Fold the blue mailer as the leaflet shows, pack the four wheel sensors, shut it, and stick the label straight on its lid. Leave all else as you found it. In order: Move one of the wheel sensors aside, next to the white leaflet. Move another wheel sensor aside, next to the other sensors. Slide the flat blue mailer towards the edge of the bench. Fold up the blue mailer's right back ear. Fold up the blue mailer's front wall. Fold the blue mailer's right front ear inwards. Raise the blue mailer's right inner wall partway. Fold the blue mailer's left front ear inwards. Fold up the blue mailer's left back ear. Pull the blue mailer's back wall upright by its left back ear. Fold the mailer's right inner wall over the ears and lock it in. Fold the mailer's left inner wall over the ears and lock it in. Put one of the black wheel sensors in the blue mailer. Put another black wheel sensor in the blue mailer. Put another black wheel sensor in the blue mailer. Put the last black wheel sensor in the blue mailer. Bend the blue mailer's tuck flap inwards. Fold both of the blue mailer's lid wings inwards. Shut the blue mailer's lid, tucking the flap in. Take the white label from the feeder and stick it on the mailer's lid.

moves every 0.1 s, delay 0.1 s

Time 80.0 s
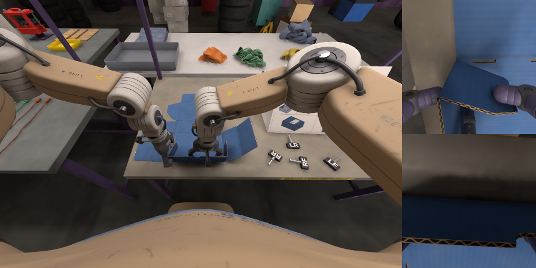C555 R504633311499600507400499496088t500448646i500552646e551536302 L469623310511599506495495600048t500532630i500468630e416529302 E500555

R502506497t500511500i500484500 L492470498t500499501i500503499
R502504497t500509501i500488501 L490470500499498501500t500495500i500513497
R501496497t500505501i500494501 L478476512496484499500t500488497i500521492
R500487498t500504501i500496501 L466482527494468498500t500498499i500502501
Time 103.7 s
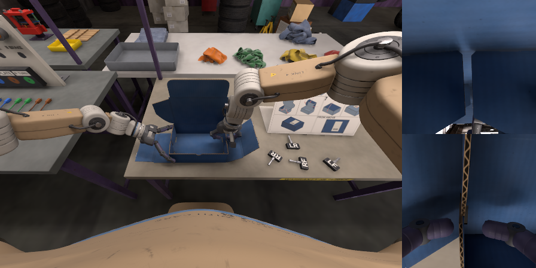C556 R525628331495598517400495499026t500478630i500520631e573533304 L472629325581558500500500600126t500586638i500415638e386555286 E500555

Lt500494503i500511505
Lt500493504i500512506
R501490499 Li500514506
R501477498 Lt500492504i500515507
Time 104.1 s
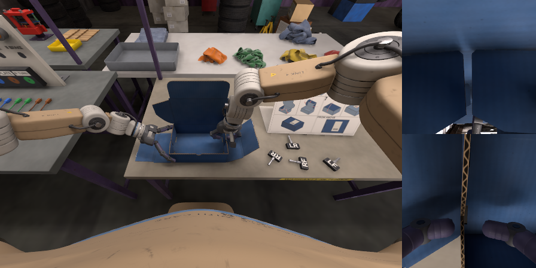C556 R525628331495598517400495499025t500478630i500520631e573533304 L472629325581558500500500600126t500585639i500416639e386555286 E500555

R502467498 Lt500491504i500517507
R503463498i500501500 Lt500490505i500518508
R507459497499499502500t500489501i500513502 Lt500489505i500520508
R513455493498499505500t500486506i500517508 Li500521508
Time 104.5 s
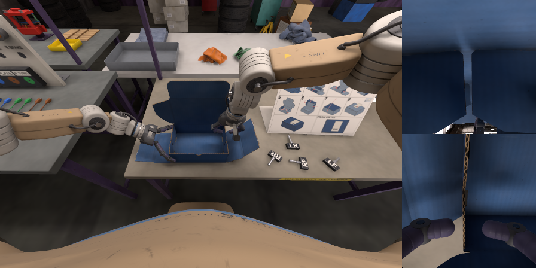C556 R525614331495598518400495499027t500478630i500521631e575526303 L472629325581558500500500600126t500584639i500416639e386555286 E500555

R521455489496499508500t500486508e540476487 Lt500488505i500523508
R528458487495499510500i500508505e548479482 Lt500487506i500524509
R535468487495499510500 Lt500486506i500525509
R543478487495499511500 Lt500485507i500526509
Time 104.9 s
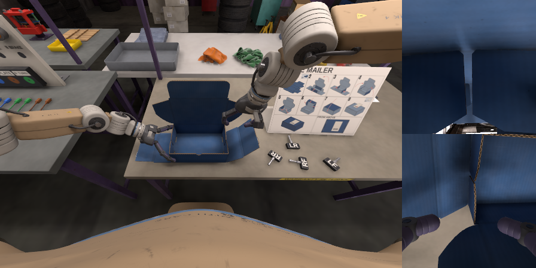C556 R534597326483598513402483498059t500462638i500537639e591515298 L472629325581558500500500600126t500584639i500417639e386555286 E500555

R548493488494499511500
R549506490494498511500
R547518493495498510500
R544525495496499509500
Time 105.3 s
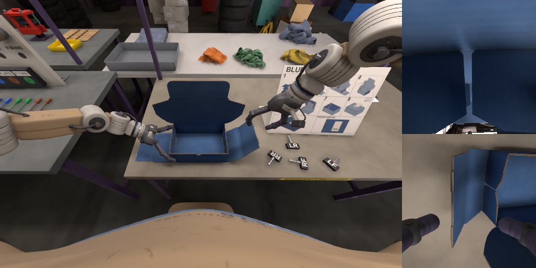C555 R553595322467594505406467498059t500462638i500538639e615519286 L472629325581558500500500600126t500584639i500417639e386555286 E500555

R540531496496500507500
R537534497497499506500
R521534497498499505500
R498530494500500504500e501514501
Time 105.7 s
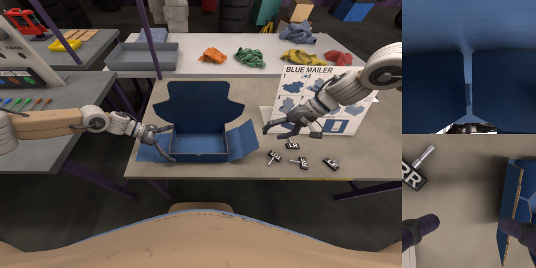C555 R569609321457590500410457499059t500462638i500538639e627529276 L472629325581558500500500600126t500584639i500417639e386555286 E500555

R482529492 L500499499500500500500e502501501
R478527492501500502500e494514509
R476518493500500502500
R474499496500501502500
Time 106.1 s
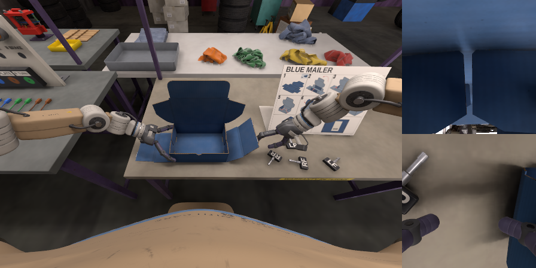C556 R563622318453588499412453499059t500462638i500538639e626536278 L472629325581559500500500600126t500584639i500417639e386555286 E500555

R472491496500501504500
R471489496500500505500
R470490495500499508500
R471492495500500510500
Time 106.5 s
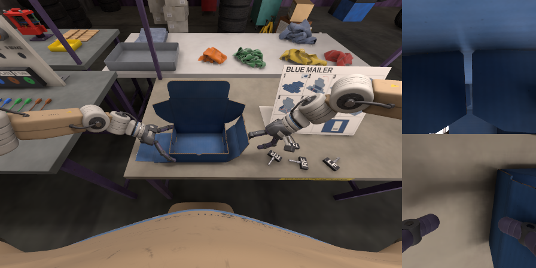C555 R551619317448586499414448499059t500462638i500538639e624537281 L472629325581559500500500600126t500584639i500417639e386555286 E500555

R470493494500500509500
R469494493501500506500
R469496494501500503500
R468496495500500501500
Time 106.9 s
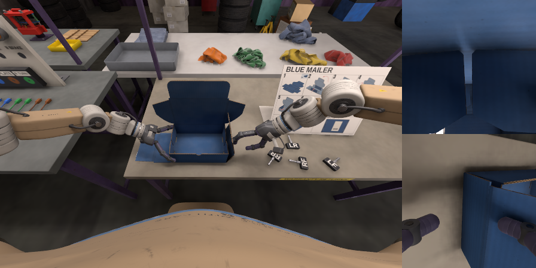C555 R538617315439579499421439499058t500462638i500537638e622540282 L472629325581559500500500600126t500584639i500417639e386555286 E500555

R467497497500500498500i500502500e477498520
R467498498500500495500i500505501e469495525
R471501498500500494500i500507502e469497523
R479505498500500495500t500500499i500506500e475501517
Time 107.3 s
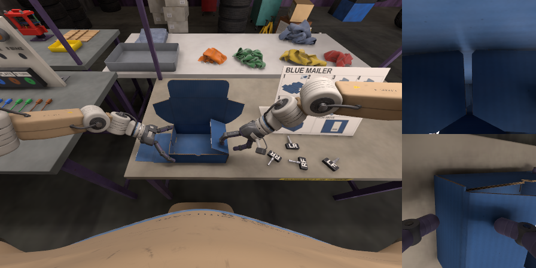C555 R525617314442582499418442499055t500462638i500534637e613541290 L472630325581558500500500600126t500584639i500417639e386556286 E500555

R488506499501500496500t500505495i500498494e483500511
R496505500501500496500t500506492i500495493e487500508
R499505499500500493500t500504496i500494495e484497509
R499509499500500489500t500498503i500493498
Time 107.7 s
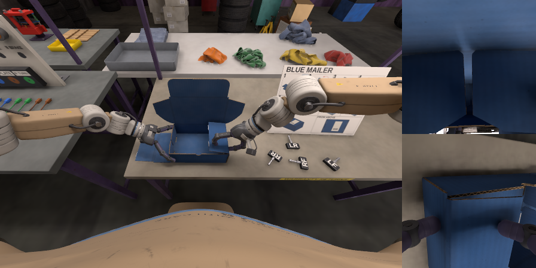C555 R521618314447585499415447499053t500465633i500535632e606540294 L472629325581558500500500600126t500584639i500417639e386555286 E500555

R499512499501500487500i500493499
R500512499500500487500t500498503
R502511499500500488500t500506498i500494499
R503510499500500489500i500495499
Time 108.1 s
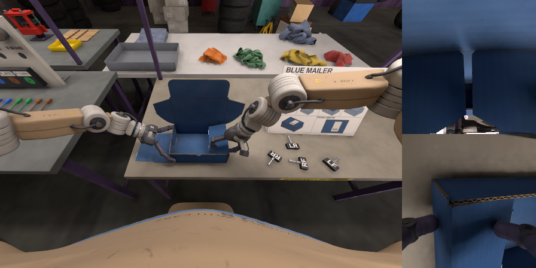C555 R521623314463593499407463499051t500463636i500531630e597538299 L472629325581558500500500600126t500584639i500417639e386556286 E500555

R504509499500500490500
R504509499500500492500t500501500
R504508499501500493500
R505508499501500494500t500501499i500496500
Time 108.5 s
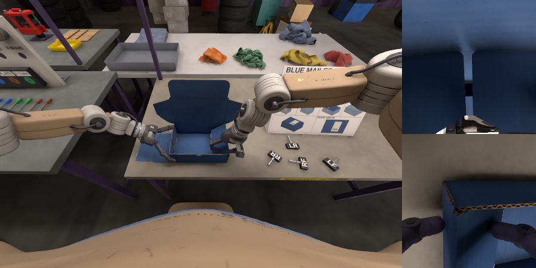C555 R522627314475597500403475499043t500468634i500528629e588537302 L472629325581558500500500600126t500584639i500417639e386556286 E500555

R505507499501500494500t500503496
R505507498502500495500i500496500
Rt500502497i500496500
Rt500503498i500494500
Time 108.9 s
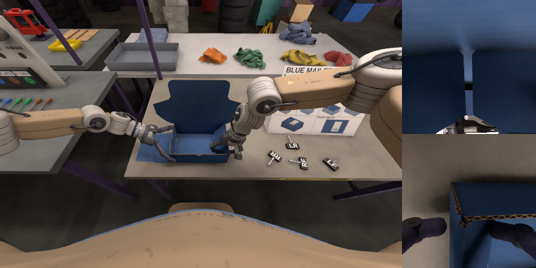C555 R523630314482598502402482498039t500471631i500526629e584538303 L472629325581558500500500600126t500584639i500417639e386556286 E500555

R502500499
Rt500502499
R501499499t500502499i500495499
Rt500503500i500494499
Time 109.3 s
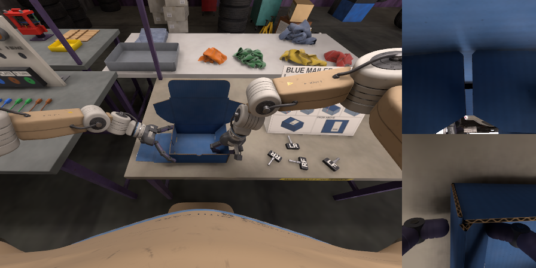C555 R523631314482598502402482498033t500473629i500523629e583538303 L472629325581558500500500600126t500584639i500417639e386556286 E500555

Rt500503500i500493499
R502501499500500499500t500503500i500492498
R503503499501500498500t500504499i500491497
R504504499502500496500t500505499i500491497
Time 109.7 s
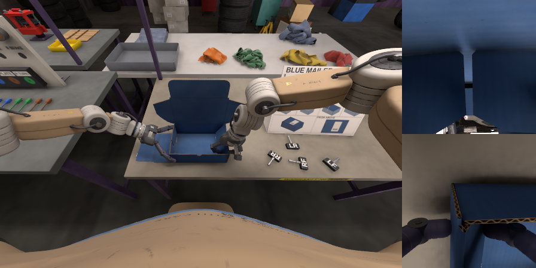C555 R523631314483599502401483498026t500477629i500520629e583538303 L472629325581558500500500600126t500584639i500417639e386556286 E500555

R504504498503501496500t500505499i500492498
R504503499503501495500t500505499i500491497
R505502499503500495500i500490497
R505502499503500495500t500504499i500489497
